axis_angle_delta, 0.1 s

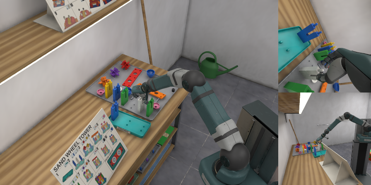R 92 -704 133, -33 -20 -92, 51 -86 0, 32, tips 15 23 125, 21 71 126, 4 70 125. Base. Camera 766 434 1332, -38 -65 -66, -88 48 3

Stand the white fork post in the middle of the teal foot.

position: 0.0 0.0 -1.7; gripper: 3.2; thumb: 0.0 0.0 0.0; index: 0.0 0.1 0.0; middle: 0.0 0.0 0.0
base: 0.0 0.0 0.0
